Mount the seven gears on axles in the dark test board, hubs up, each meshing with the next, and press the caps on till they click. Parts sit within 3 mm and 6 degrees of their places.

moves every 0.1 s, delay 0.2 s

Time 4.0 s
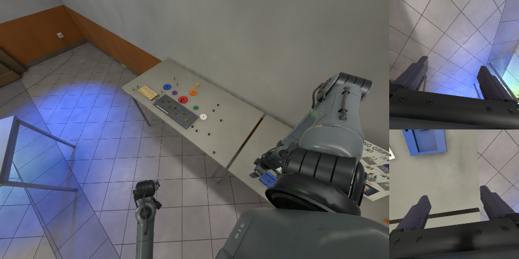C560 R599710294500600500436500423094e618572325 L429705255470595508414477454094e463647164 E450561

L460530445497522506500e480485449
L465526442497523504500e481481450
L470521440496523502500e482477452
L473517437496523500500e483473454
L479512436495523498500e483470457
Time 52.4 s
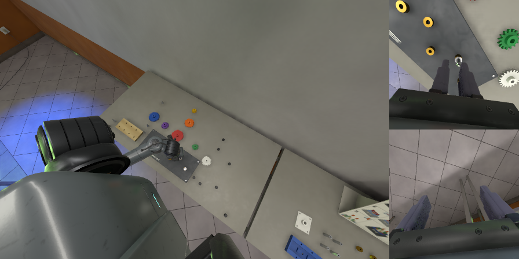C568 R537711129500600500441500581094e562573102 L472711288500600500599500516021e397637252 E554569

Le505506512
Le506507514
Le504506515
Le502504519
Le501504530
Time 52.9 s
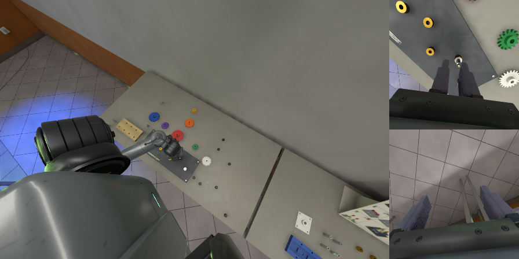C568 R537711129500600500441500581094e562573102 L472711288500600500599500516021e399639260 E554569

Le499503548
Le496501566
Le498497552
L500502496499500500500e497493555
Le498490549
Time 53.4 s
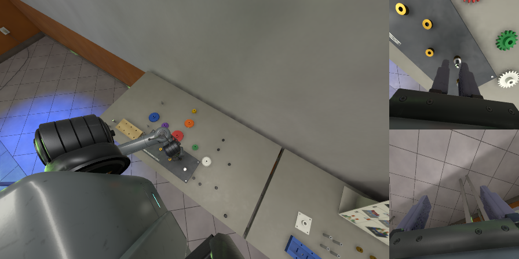C568 R537711128500600500441500581094e562573102 L472711287500600500599500516021e398640278 E554569

Le501489545
Le504487544
Le506486542
Le508486539
Le510486536
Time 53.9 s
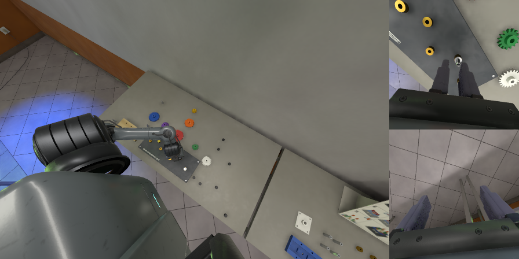C568 R537711129500600500441500581094e562573102 L472711288500600501599500516021e399633303 E554569

Le512485534
L495499503499499500505e506481531
L478499514499494500500e485469526
L463499525500489500500
L457499529500487500500
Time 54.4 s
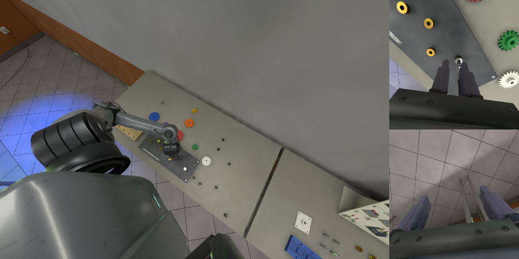C568 R537710129500600500441500581094e562573102 L468711290500600500598500520021e401622321 E554569

L459499529500487499500
L460500529500487499500
L460500529500487500500
L460500529500487500500
L460500529500487500500
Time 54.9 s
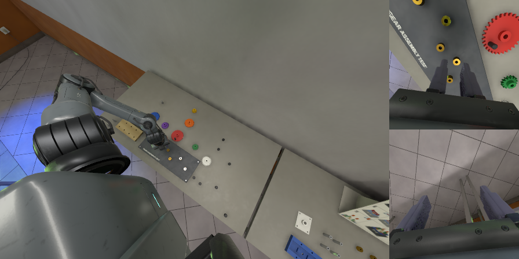C568 R537711129500600500441500581094e562573102 L445710307500600500590500544026e388594331 E554569

L458500529500487500500
L459500529500486499500
L459500529500486500500
L460502528500487500500
L461506527500488500500
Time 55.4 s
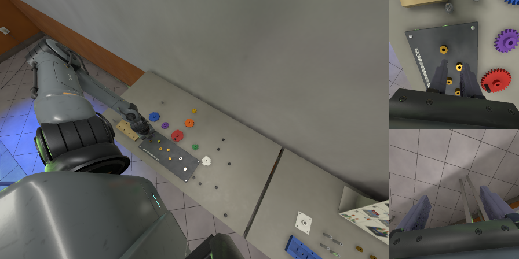C568 R537711129500600500441500581094e562573102 L420711324500600500573500568026e392572340 E554569

L467510523500489500500
L480513514500492500500
L491514505500496500500
L497508501
hold
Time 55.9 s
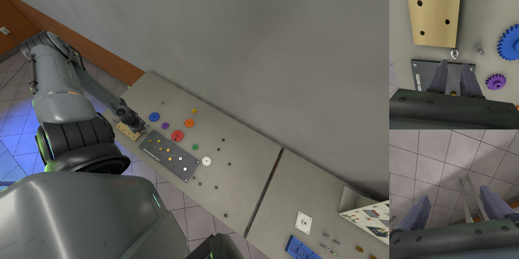C568 R537711129500600500441500581094e562573102 L408716333500600500562500578026e391572339 E554569

hold
hold
L500505500
L500510501
L500515501
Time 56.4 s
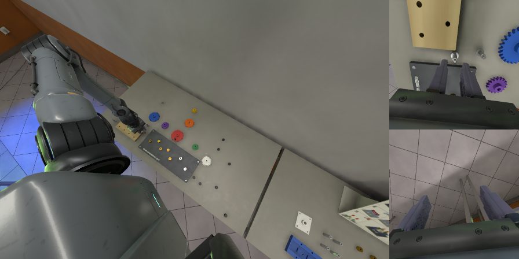C568 R537711129500600500441500581094e562573102 L407718333500600500562500578026e390574339 E554569

L500517501
L500515500
L500510501
L500505501
hold
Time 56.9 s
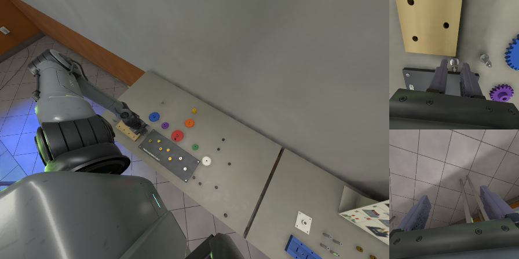C568 R537711129500600500441500581094e562573102 L407725333500600500563500578026e387582335 E554569

hold
L500500500500500500473
hold
hold
hold
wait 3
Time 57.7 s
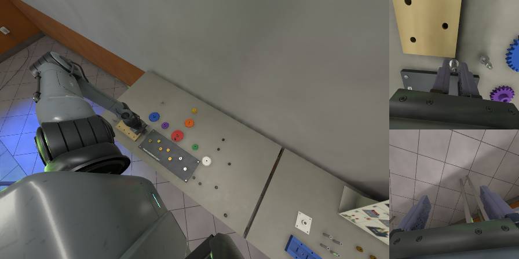C568 R537711129500600500441500581094e562573102 L407726333500600500563500578009e387582335 E554569

hold
L500498500
L502491498
L506483496
L517481488
L530483479
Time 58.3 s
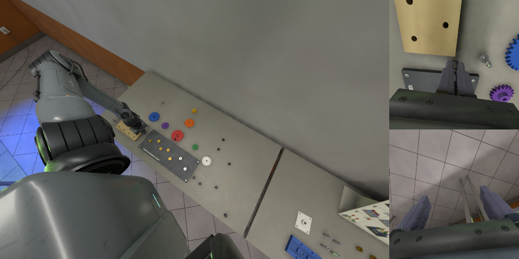C568 R537711129500600500441500581094e562573102 L408721332500600500563500578008e388578337 E554569

L538489473
L540495471
L540498470
L541499471
L541499471
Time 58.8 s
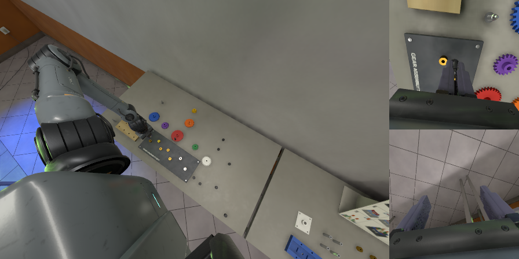C568 R537711129500600500441500581094e562573102 L426716320500600500563500578008e388583335 E554569

L541499471
L538499473
L534499476
L525500482
L516501488
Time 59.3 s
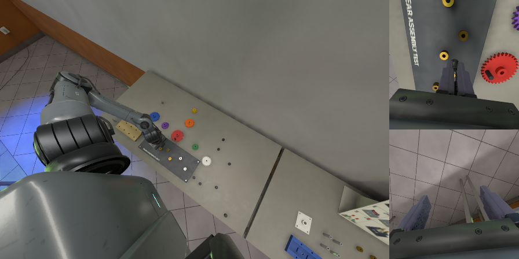C568 R537711129500600500441500581094e562573102 L448716304500600500563500578008e389603327 E554569

L507503495
L501504499
L500503500
hold
hold
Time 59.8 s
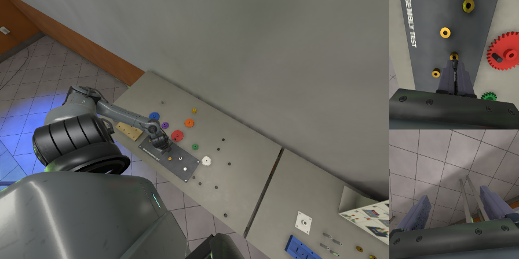C568 R537711129500600500441500581094e562573102 L454717300500600500563500578008e390609324 E554569

hold
hold
L499503500
L499505500
L500505500
L500505500
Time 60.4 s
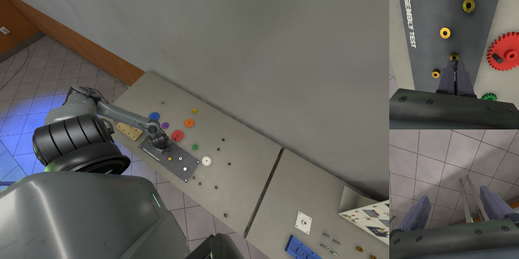C568 R537711129500600500441500581094e562573102 L454718300500600500563500578008e390609324 E554569

L500505500
L500504500
L500504500
L500505500
L500505500
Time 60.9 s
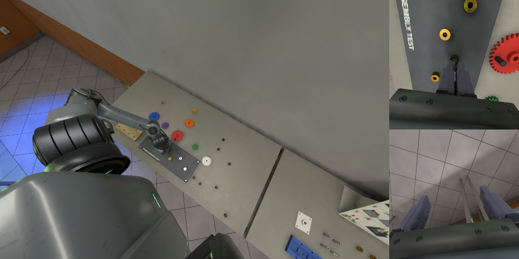C568 R537711129500600500441500581094e562573102 L454721300500600500563500578008e391611323 E554569

L500504500
L500503500
L500501500
hold
hold
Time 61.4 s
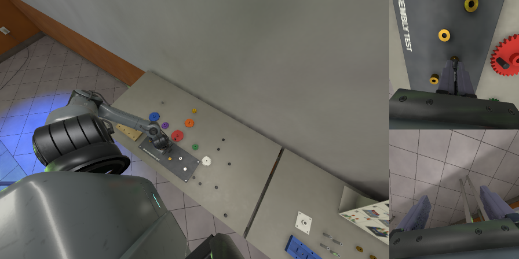C568 R537711129500600500441500581094e562573102 L454722300500600500563500578008e391612322 E554569

L500500500
hold
hold
hold
L500500500500500500513
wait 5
L500497500
L500488500
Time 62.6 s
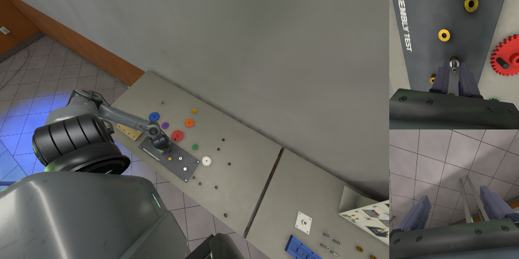C568 R537711129500600500441500581094e562573102 L454722300500600500563500578021e391611322 E554569

L496480504
L489475513
L480477523500500500505
L472486531
L469494535
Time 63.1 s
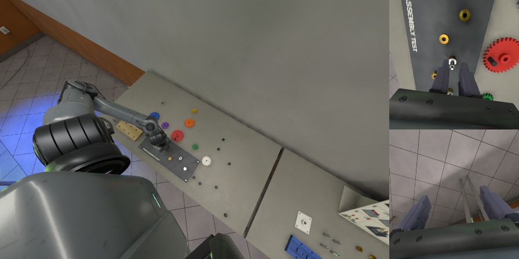C568 R537711129500600500441500581094e562573102 L447711307500600500562500578021e389599329 E554569

L468498537
L467500537
L467500537
L467500537
L467501537
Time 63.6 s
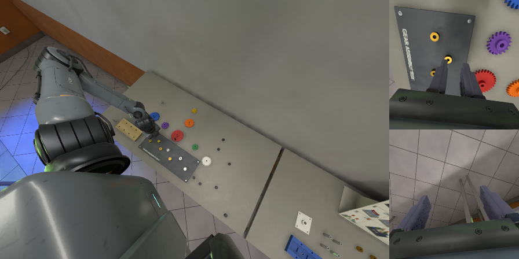C568 R537711129500600500441500581094e562573102 L431710326500600500562500578026e391577338 E554569

L468503536
L469506534
L475509528
L484513516
L494513506
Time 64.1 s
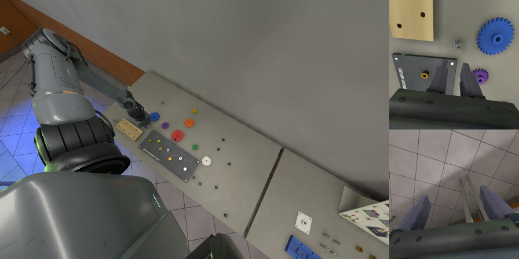C568 R537711129500600500441500581094e562573102 L413714346500600500563500578026e393570341 E554569

L499508501
L500502501
hold
hold
L500505500
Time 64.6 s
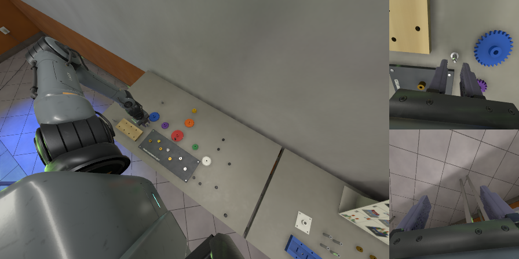C568 R537711129500600500441500581094e562573102 L412717347500600500563500578026e391574339 E554569

L500510500
L500515500
L500517501
L500515500
L500510500
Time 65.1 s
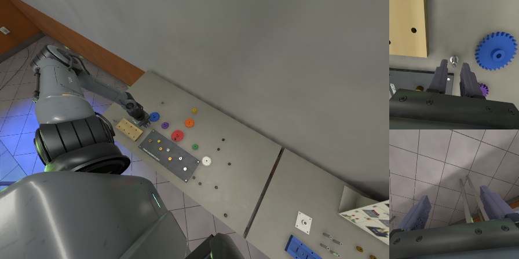C568 R537711129500600500441500581094e562573102 L412723347500600500562500578026e389582336 E554569

L500505500
hold
hold
L500500500500500501473
hold
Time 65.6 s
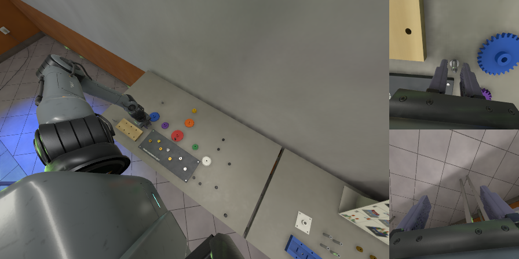C568 R537711129500600500441500581094e562573102 L412726347500600500563500578026e388585335 E554569

hold
hold
hold
hold
L500498500
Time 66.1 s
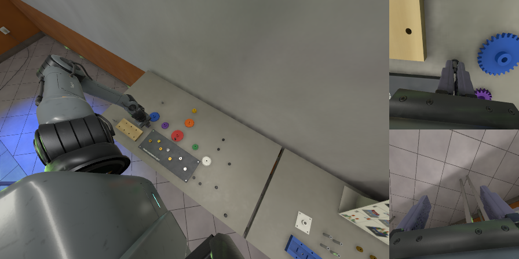C568 R537711129500600500441500581094e562573102 L412726347499600500563500578008e388585335 E554569

L500489500
L501480498
L508472489
L516468478
L524477468
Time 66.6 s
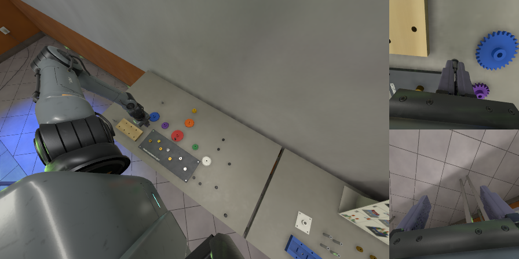C568 R537711129500600500441500581094e562573102 L414717345499600500562500578008e391576339 E554569

L529489461
L531496457
L531499458
L531500459
L531500459
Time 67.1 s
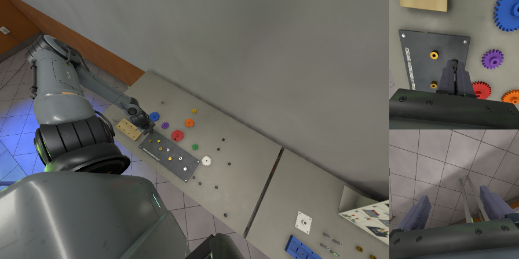C568 R537711129500600500441500581094e562573102 L429710324499600500562500578008e391576339 E554569

L531500459
L531500458
L531500458
L531501459
L529504462
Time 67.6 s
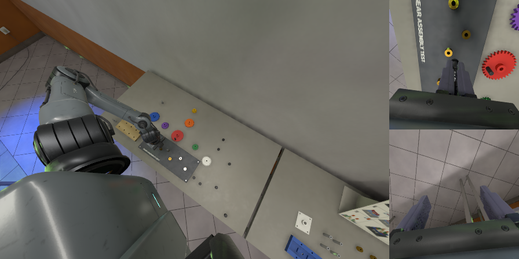C568 R537711129500600500441500581094e562573102 L448710298500600500563500578008e388598329 E554569

L525508466
L517511476
L509512487
L504510496
L500507499
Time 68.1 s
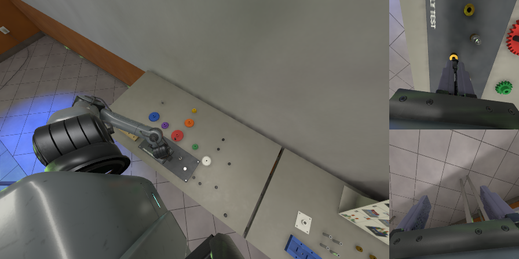C568 R537711129500600500441500581094e562573102 L458715285499600500563500578008e392617318 E554569

L499503500
hold
hold
L500502500
L501504500
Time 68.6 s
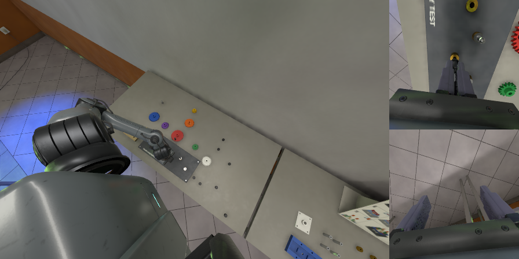C568 R537711129500600500441500581094e562573102 L458717285499600500563500578008e392618317 E554569

L501505500
L500505500
L500505500
L500505500
L500505500
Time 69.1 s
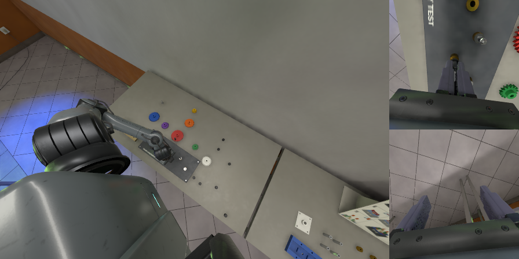C568 R537711129500600500441500581094e562573102 L459720285499600500563500578008e392619317 E554569

L500504500
L500504500
L500505500
L500504500
hold
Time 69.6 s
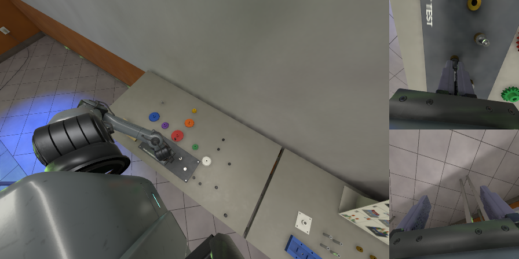C568 R537711129500600500441500581094e562573102 L459722285499600500563500578008e393619316 E554569

hold
L500500500
hold
hold
hold
L500500500500500500513
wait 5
L500496500
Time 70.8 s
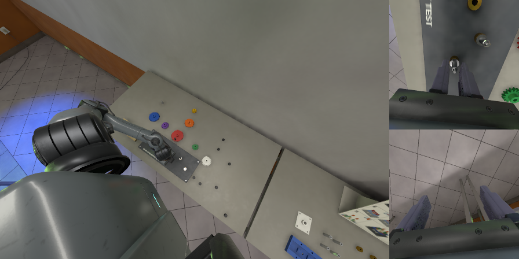C568 R537711129500600500441500581094e562573102 L459722285499600500563500578021e393619316 E554569

L500486500
L499478504
L497474513
L494477526500500500505
L492488541
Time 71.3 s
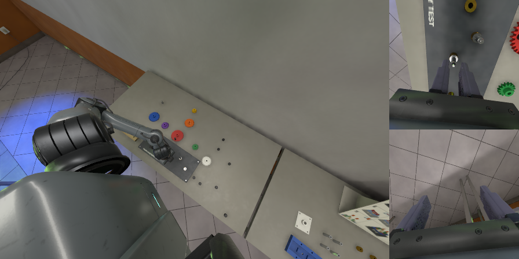C568 R537711129500600500441500581094e562573102 L458712289500600500563500578021e391615319 E554569

L490497551
L489500553
L489500553
L489500553
L490500553
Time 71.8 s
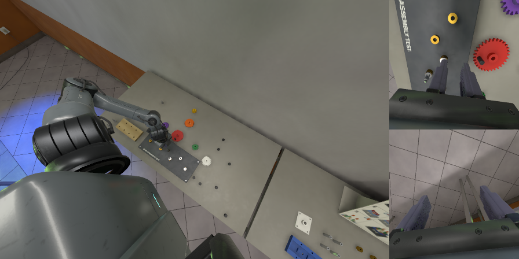C568 R537711129500600500441500581094e562573102 L452711317500600500563500578026e390599330 E554569

L489500553
L489500553
L489500553
L489500553
L489500553
